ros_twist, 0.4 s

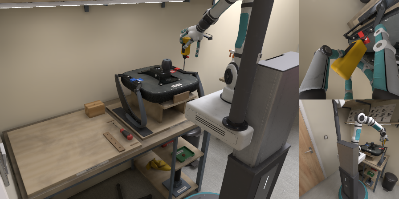R 594 -199 442, 68 -2 -73, 1 100 -2, 40, tips 0 -31 145, 96 -31 142, 17 21 145, -18 21 146, -89 -29 145. Base. Camera -426 854 791, 71 -54 -46, -60 -80 2

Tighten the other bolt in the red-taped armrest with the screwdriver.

twist: {linear: {x: 0.000, y: 0.000, z: -0.005}, angular: {x: 0.00, y: 0.00, z: 0.00}}
gripper: {position: 0.025}
thumb: {thumb_x: 0.000, thumb_y: 0.000, thumb_z: 0.000}
index: {index_x: 0.000, index_y: 0.000, index_z: 0.000}
middle: {middle_x: 0.002, middle_y: -0.002, middle_z: -0.001}
ring: {ring_x: 0.003, ring_y: 0.000, ring_z: -0.003}
little: {little_x: 0.000, little_y: 0.000, little_z: 0.000}
cmd_vel: {linear: {x: 0.000, y: 0.000}, angular: {z: 0.000}}
